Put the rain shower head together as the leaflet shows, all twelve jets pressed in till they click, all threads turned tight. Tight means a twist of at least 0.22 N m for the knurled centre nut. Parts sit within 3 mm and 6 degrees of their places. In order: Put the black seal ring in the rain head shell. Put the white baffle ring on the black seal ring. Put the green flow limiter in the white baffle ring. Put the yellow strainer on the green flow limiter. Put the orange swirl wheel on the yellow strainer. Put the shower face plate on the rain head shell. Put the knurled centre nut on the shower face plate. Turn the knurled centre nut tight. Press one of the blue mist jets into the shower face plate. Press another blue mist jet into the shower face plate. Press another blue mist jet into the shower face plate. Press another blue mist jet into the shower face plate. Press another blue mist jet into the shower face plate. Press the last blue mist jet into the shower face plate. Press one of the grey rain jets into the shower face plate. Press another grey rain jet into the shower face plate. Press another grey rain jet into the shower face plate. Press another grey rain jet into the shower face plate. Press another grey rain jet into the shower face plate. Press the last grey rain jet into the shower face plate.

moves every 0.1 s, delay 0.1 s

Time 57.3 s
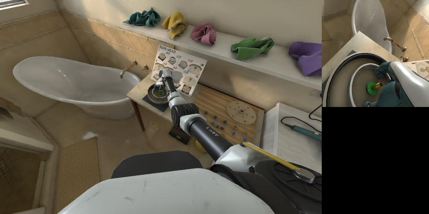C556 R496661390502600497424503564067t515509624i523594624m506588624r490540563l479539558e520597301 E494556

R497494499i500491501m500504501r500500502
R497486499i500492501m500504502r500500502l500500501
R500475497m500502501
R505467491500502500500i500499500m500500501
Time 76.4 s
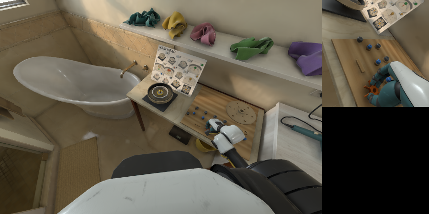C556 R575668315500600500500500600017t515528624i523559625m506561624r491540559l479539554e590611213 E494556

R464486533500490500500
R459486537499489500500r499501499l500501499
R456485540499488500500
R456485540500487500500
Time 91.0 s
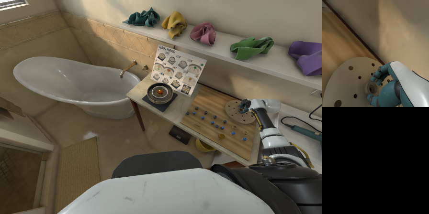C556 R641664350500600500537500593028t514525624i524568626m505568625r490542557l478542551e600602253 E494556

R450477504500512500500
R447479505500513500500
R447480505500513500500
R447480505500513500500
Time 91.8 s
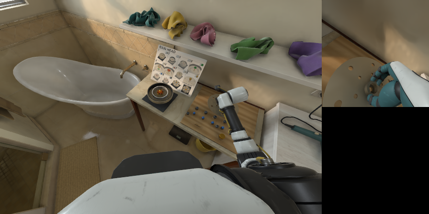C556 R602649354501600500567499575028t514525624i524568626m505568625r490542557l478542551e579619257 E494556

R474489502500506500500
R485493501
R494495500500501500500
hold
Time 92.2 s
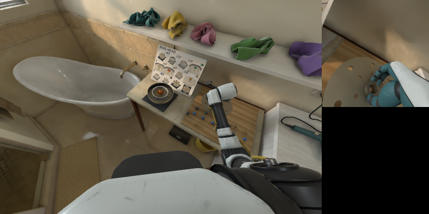C556 R594647355500600500572500570028t514525624i524568626m505568625r490542557l478542551e571622260 E494556

hold
R499496499t505531489i497481494m501488496r500501499
B501503499
B502510498
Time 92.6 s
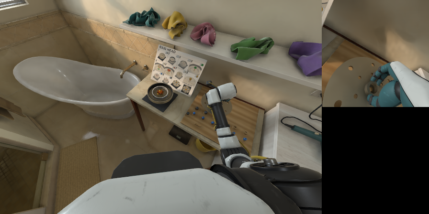C556 R593647355500600500572500569028t515525624i524568626m506568625r490543556l478542551e571622261 E494556

B505520495
B508530492
B510540489
B512548487
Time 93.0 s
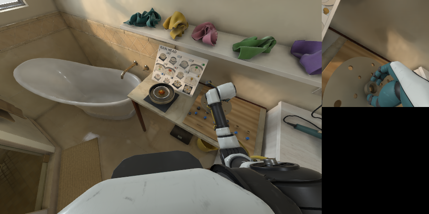C556 R592647355500600500572500569028t515525624i524568626m506568625r490543556l478542551e566622261 E494556

B514556485
B515560484
B516563483
B516564483
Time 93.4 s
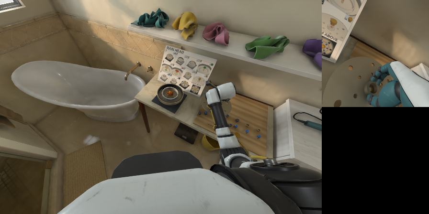C556 R593647355500600500572500569028t515525624i524568626m506568625r490543556l478542551e567622261 E494556

B516565483
B516563483
B516559484
B514553486
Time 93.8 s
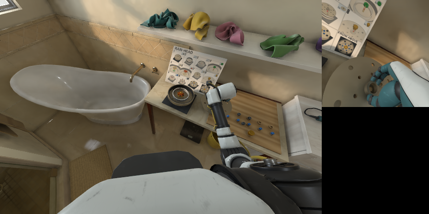C556 R594647355500600500572500569028t515525624i524568626m506568625r490543556l478542551e569622261 E494556

B511546487
B509538489
B507529492
B505519495
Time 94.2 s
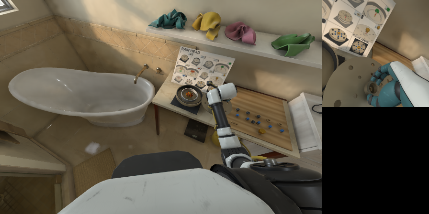C556 R595647355500600500572500569028t515525624i524568626m506568625r490543556l478542551e572622260 E494556

B502508498
hold
hold
hold
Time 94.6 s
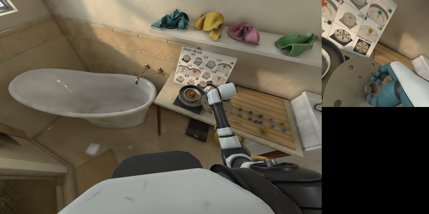C556 R594647355500600500572500569028t515525624i524568626m506568625r490543556l478542551e572622260 E494556

hold
hold
hold
hold
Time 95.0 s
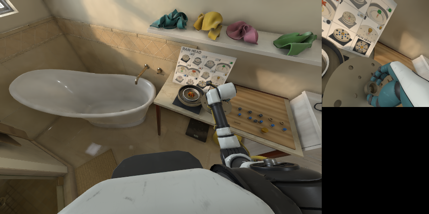C556 R593647355500600500572500569028t515525624i524568626m506568625r490543556l478542551e571622261 E494556

hold
E499500
E484497
R498496499 E456492
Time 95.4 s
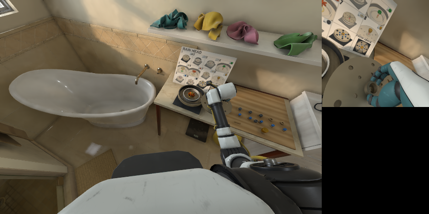C556 R593647356500600500572500570028t515525624i524568626m506568625r490543556l478542551e571622261 E494556

E422486
E395481
E383478
E388479
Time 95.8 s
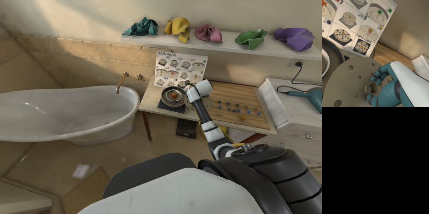C552 R545648379500600500545500589028t515525624i524568626m506568625r490543556l478542551e556623282 E475552

E412484
E446490
hold
hold
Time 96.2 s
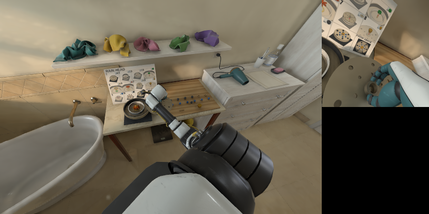C549 R488650386500600500511500599028t515525624i524568626m506568625r490543556l478542551e531625299 E454548

hold
hold
hold
hold
R491494497500502500500
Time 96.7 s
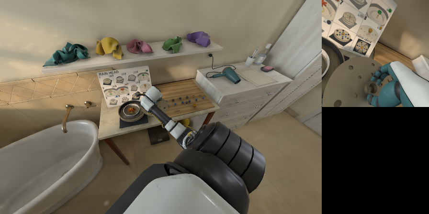C548 R485650386500600500509500600028t515525624i524568626m506568625r490543556l478542551e530625300 E453548

R482492497500505500500t505531488i497480493
R472490496500508500500
R466489496500510500500
R458488495500513500500
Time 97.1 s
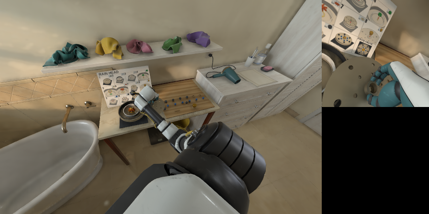C548 R475648385500600500519500598028t516526624i525569626m506568625r490543556l478542551e515626298 E453548

R451488495500514500500
R448493494500515500500
R448498494501515500500
R454501494501513500500
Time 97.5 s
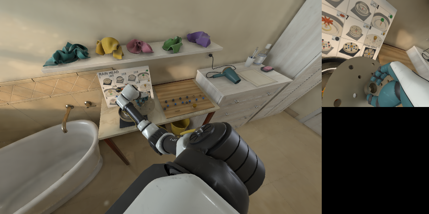C548 R455646384500600500539500592028t516526624i525569626m507568625r490543556l478542551e491619297 E453548

R461501495500511500500
R469500496500510500500
R476499497500508500500
R486498498
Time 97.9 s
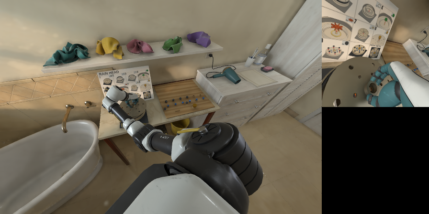C548 R441648383500600500552500585028t516526624i525569626m507568625r490543556l478542551e478611298 E453548

R495497498
hold
R501496498
hold
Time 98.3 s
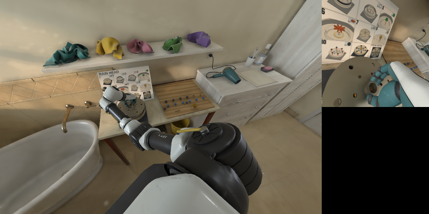C548 R440648382500600500553500585028t516526624i525569626m507568625r490543556l478542551e477610298 E453548

hold
R500500499501501500500
R500504499501501499500
R500507498500501499500
R500505499
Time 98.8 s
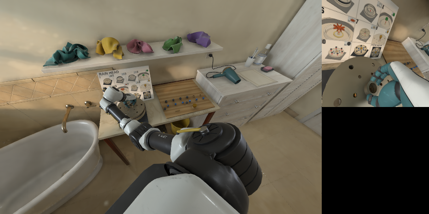C548 R440650383501600500553499585028t516526624i525569626m507568625r490543556l478542551e477609298 E453548

R500502499
hold
hold
hold
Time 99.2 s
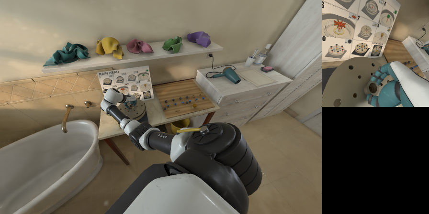C548 R440652383501600500554500584028t516525624i525569626m507568625r490543556l478542551e477609298 E453548

hold
hold
R501496499
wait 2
R501502499t503531489m499489496
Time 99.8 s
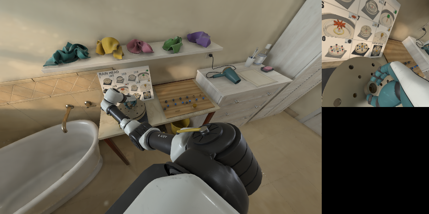C548 R440652383501600500554500584028t516525624i525568626m507567625r490543556l478542551e477609299 E453548

R501507498
R501508498
R500504499
R500501499
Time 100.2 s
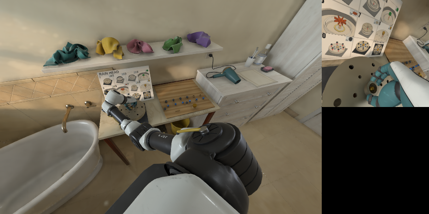C548 R440656383501600500554500584028t516525624i524568625m506567625r490543556l478542551e477610298 E453548

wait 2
R501499499t501516496i498490497m500495498
Rt499500500i500499500m500499500
Rt500498500i500502500m500502500
Rt500497500i500504500m500504500
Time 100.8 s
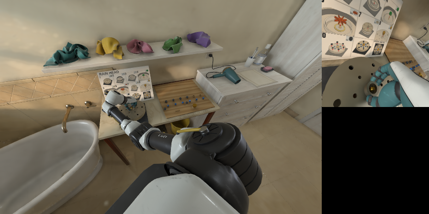C548 R440656383501600500554500584031t516522625i525569626m505568625r490543556l478542551e477610299 E453548

Rt500491499i500510500m500511500r500499502l500499501
Ri500508500m500509500r501497503l501497503
Rt500495500i499504500m501505500r500498506l500499504
Rt499500500r500499504l500499503
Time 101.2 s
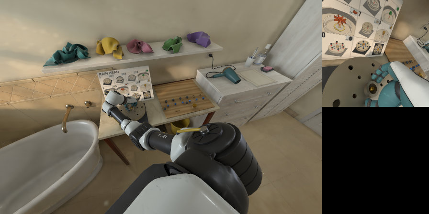C548 R440656383501600500554500584049t515514624i524578626m506578625r490540559l478540554e477610299 E453548

Rl500501504
R500497498t500502500r500500502l501499504
R501492498r500500502l501499504
R502484499r500500502
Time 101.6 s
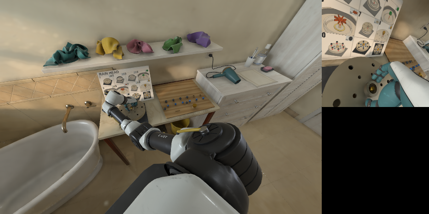C548 R440655383501600500554500584047t515516624i523578626m506578625r490540563l479539558e477610299 E453548

R512481500r500500502
R529485503500501500500r500500502
R545493505500502500500
R554498507500502500500r500500501
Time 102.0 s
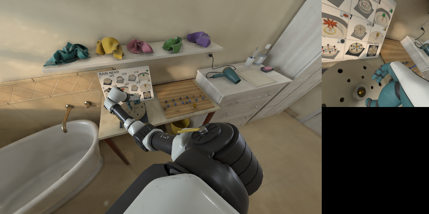C548 R451650385501600500555500584046t515516624i523578626m506578625r490540565l479539560e484615299 E453548

R557500507500502500500
R557501508500503500500
R557502507
R557504507500502499500
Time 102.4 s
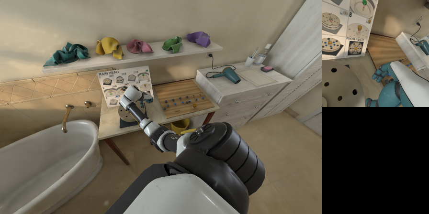C548 R474651388500600500557500582046t515516624i523578626m506578625r490540566l479539560e503622301 E453548

R557505507500502500500
R558505508500503500500
R558505508500503500500
R557505507
